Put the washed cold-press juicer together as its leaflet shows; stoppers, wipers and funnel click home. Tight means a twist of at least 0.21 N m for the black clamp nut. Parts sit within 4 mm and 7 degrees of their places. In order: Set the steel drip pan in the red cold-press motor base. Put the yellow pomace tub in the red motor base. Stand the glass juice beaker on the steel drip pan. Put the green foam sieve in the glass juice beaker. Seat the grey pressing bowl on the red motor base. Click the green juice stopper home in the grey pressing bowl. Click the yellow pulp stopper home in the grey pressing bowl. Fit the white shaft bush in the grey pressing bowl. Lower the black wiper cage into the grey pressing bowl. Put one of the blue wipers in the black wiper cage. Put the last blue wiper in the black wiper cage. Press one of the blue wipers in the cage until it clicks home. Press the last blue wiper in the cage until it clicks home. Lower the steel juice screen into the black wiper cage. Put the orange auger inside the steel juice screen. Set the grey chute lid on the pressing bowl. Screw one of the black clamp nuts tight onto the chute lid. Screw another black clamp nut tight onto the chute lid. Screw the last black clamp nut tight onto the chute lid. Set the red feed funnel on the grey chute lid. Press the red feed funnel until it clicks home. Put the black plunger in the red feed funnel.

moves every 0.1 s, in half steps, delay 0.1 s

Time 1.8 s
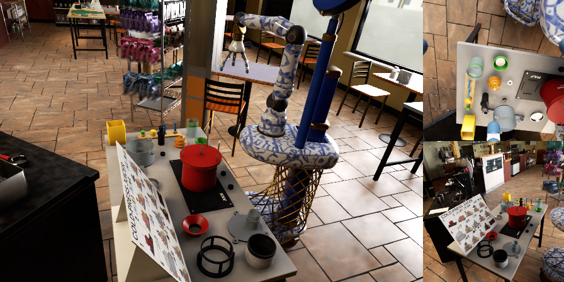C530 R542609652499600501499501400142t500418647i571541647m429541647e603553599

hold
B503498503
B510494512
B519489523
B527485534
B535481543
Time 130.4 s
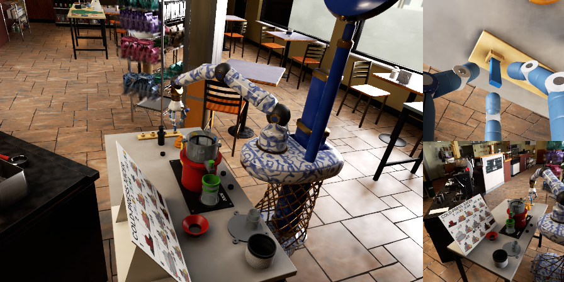C530 R463697644500600501406500466036t500474647i522513647m477513647e525603602

Rt500505500i495497500m505497500
Rt500505500i494497500m506497500
Rt500505500i495497500m505497500
Rt500505500i494497500m506497500
Rt500505500i494497499m506497499
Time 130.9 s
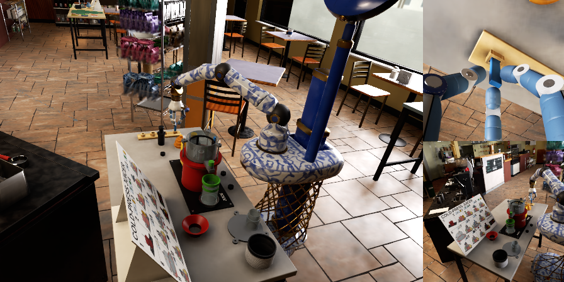C530 R463697644500600501406500466018t500483647i514508647m485508647e525603602

Rt500505500i494497499m506497499
Rt500505500i495497500m505497500
Rt500505500i499500500m501500500
Rt500502499i497498498m503499498
Rt500505497i492495495m508496495
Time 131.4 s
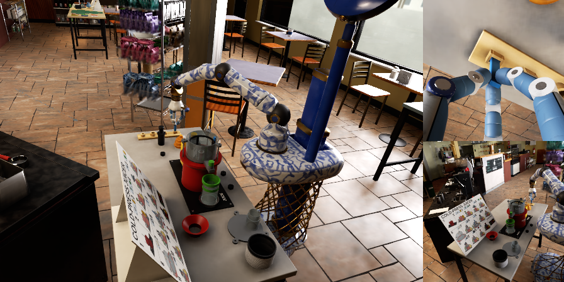C530 R463697644500600501406500466007t500489647i510506647m489506647e525603602

Rt500508495i486492492m514492492
Rt500510495i485492491m515492492
R500488500t500509495m514493492
R500466500
R503446490500498500500
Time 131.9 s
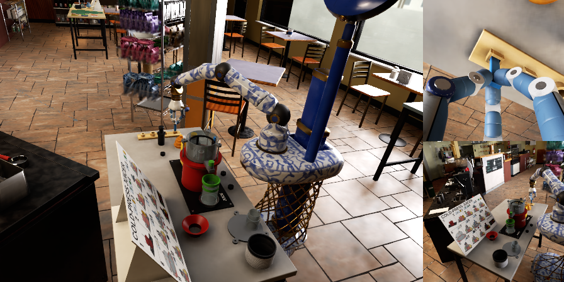C530 R463696644500600501406500466004t500490646i509504646m491505646e526603602

R506436475500496500500
R509430457500490500500
R513428441500484500500
R516428430500480500500
R516432423498476499500
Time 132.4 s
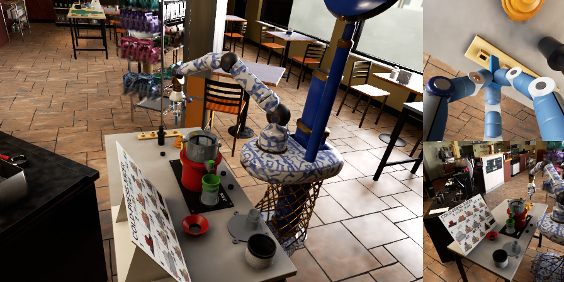C530 R465677633499600501410499457004t500490646i509504646m491505646e531589595

R517438418498472499500
R518440417500468497500i485494492
R519442415500466497500
R519444412498464499500
R519448412498462499500
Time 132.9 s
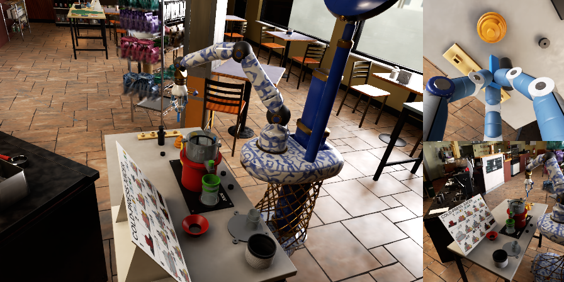C530 R471661610499600501426500433004t500490646i508505647m491505646e541573583

R519450412498460499500
R517452411498458499500
R520452411501456498500
R518456410501456498500
R520460408498456499500
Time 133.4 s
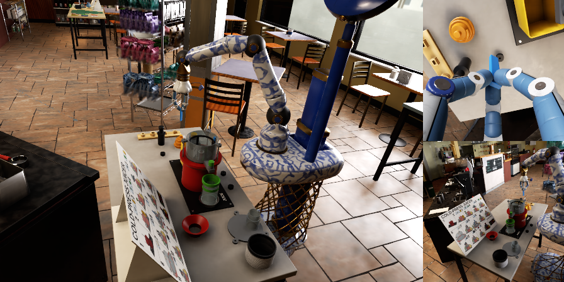C530 R476647586499600501458501409004t500490646i508505647m491505646e553563573

R520462408498456499500
R522464405498456499500t500508496i485495491m514494492
R520466404498456499500
R520472404498458499500
R522476402498460499500
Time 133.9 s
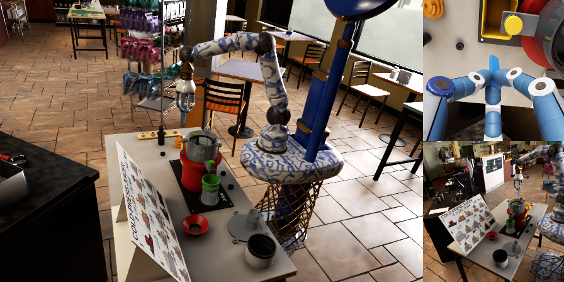C530 R482637557499600501502501400004t500490646i508505646m491505646e562558565

R523482400500462500500
R522490402500464500500
R522498402498468499500
R518506414498474499500
R515512432498482499500m515494491
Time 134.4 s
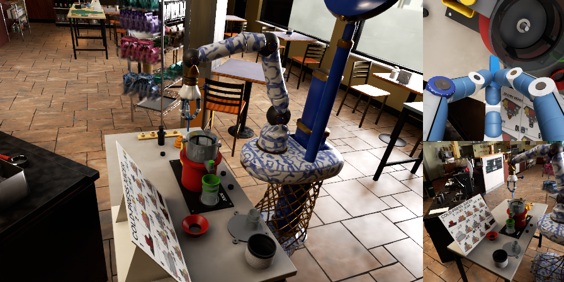C530 R488635533499600501532501405004t500490646i508505646m491505646e564557560

R509512457498490499500
R503506482
hold
hold
hold
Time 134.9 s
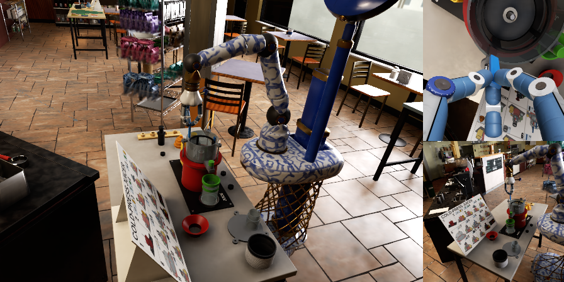C530 R490637525499600500538500407004t500490646i508505646m491505646e562558558

hold
R500504500500500497500
R499510502500500493500
R499516502
R500518500
R498516499
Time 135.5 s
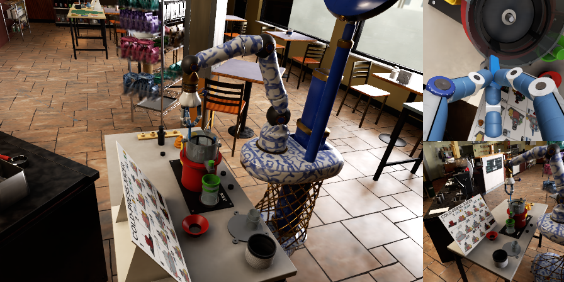C530 R490639525503600500538499407004t500490646i508505646m491505646e560559558

R496516499
R496520499
R500522500
R502524501t500507496i484495490m515495491
R503524502
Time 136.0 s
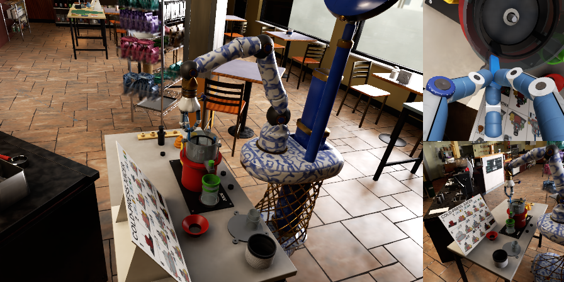C530 R489644525503600500538499407004t500490646i508505646m491505646e558560558

R504522501
R503522500
R502522501
R500520500
R500516500
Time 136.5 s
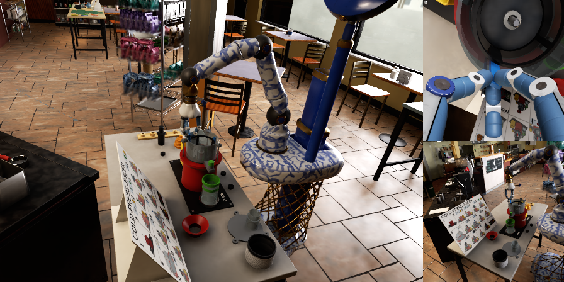C530 R490651525503600500538499407004t500490645i508505646m491505646e557560558

R500512500
R500506500
R500502500
hold
hold
Rt500506497i484495491
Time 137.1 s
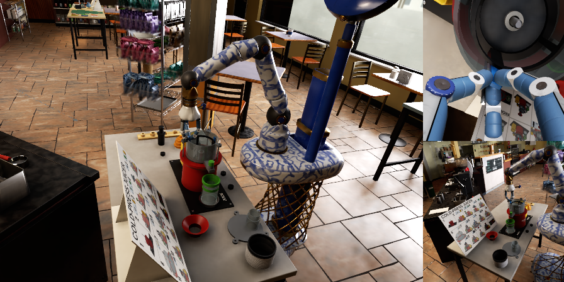C530 R490653525502600500538499407004t500490645i508505646m491505646e556561558

Rt500503499i492498496m508497496
Rt500501500i499500500m501500500
Rt500499500i501500500m499500500
Rt500498500i501501500m498501500
Rt500497500i501501499m498501500
Rt500497500i501501499m497502500
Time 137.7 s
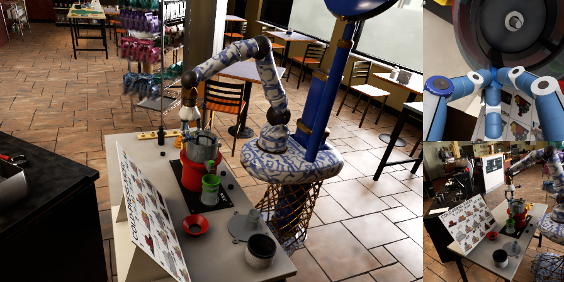C530 R490653525502600500538499407007t500489645i511506647m490506645e556561558

Rt500497500i501501499
Rt500497501m497502501
Rt500497501
hold
Rm497502501
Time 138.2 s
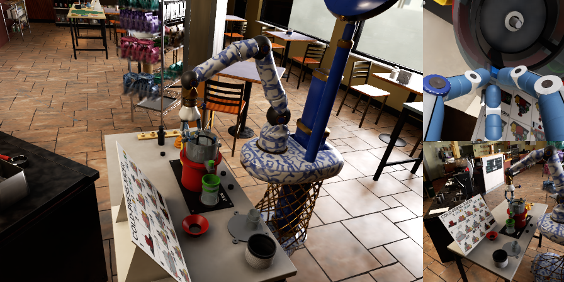C530 R490653525503600500538499407011t500487645i512507646m488507645e556561558

Rt500497500
hold
hold
Rt500496502i501501501
R500494500t500494502i504502501m494503502
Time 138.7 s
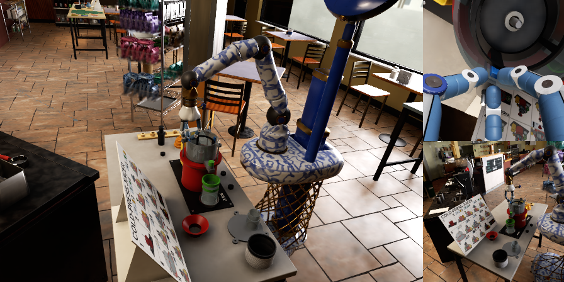C530 R490653525503600500538499407013t500484645i512507646m487507645e556561558

R500482500t500482503i515509503m484509503
R504478501500504500500t500471501i527516501m474515501
R512484504501514498500t500471500i528516500m474515500
R520494507501524498500t500481499
R523498509501528498500t500492499
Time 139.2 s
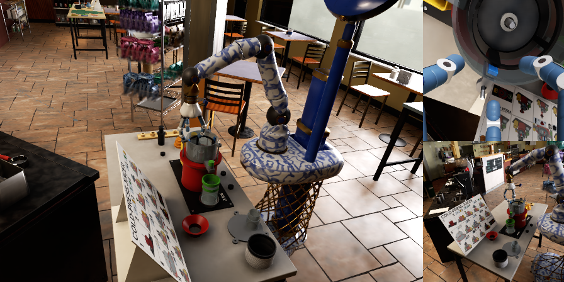C530 R491650526503600500531499405074t500453648i538522648m462522648e558560558

R526498509504530498500
R526500509504532498500
R526500509504532498500
R526500509504532498500
R524500508503530500500
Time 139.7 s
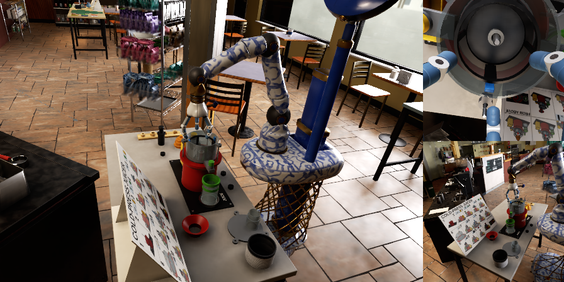C530 R499650528505600502498502400086t500449647i544525647m456525647e565557558

R520500507501526498500
R514498505501516498500
R506500502
hold
hold
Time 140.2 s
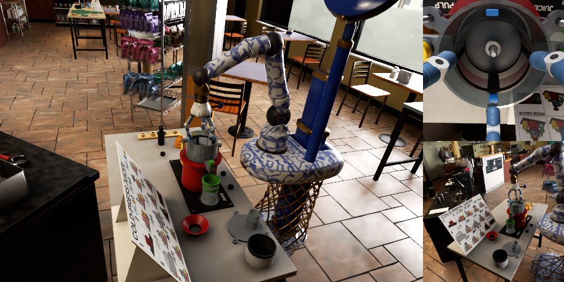C530 R502650529505600502485503401086t500449647i544525647m456525647e568556558

R501508498
R501518498
R501520498
R498518499
R500520500
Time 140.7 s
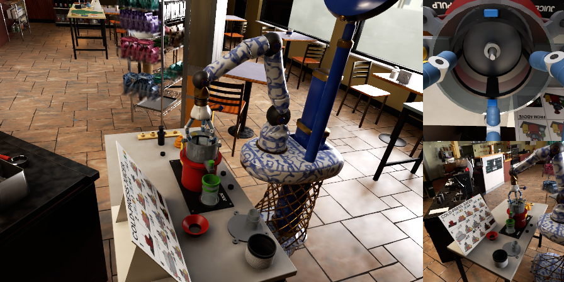C530 R502653529505600502486503401085t500449647i544525647m457525647e566557557

R502528501
R503532502m498502501
R503536502m497502503
R505536504
R505536504m496503505
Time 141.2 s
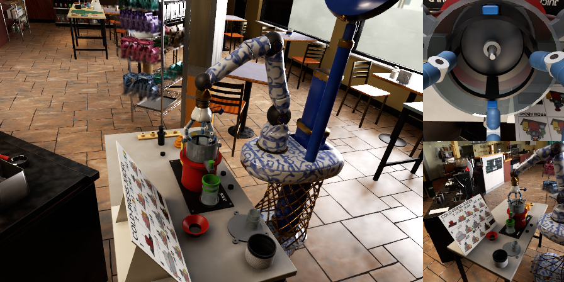C530 R502655529500600500486500401085t500449647i544525647m457525643e568556558

Rm496503506
Rm495503507
hold
Rm494503508
Rm493504507
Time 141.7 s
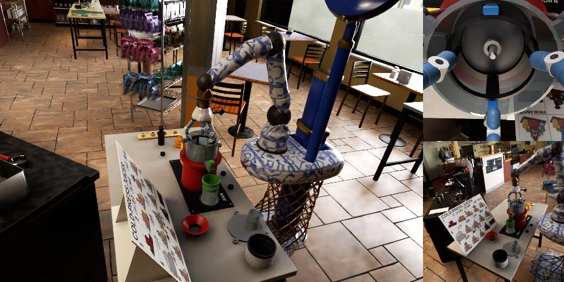C530 R502655529498600500486499401085t500449647i544525647m457525643e569556558

R504524501m493504507
R504516501
R502508501
R502500501506502485500m495503503
R500488500504508488500
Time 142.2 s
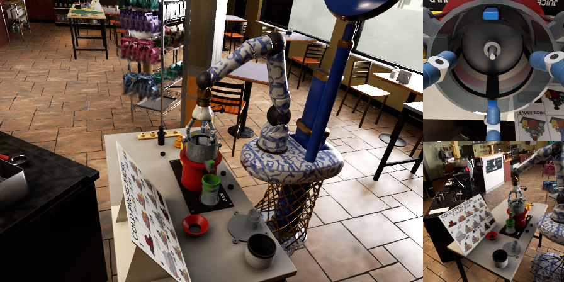C530 R503653529501600501485501401087t500449647i544525647m454527650e569556558

R502478501503516492500m495502500
R505480504503536500500m500500498
R506488505501554506500m504498497
R506496505498562506500m504498497
R509498504497566508500m503498498
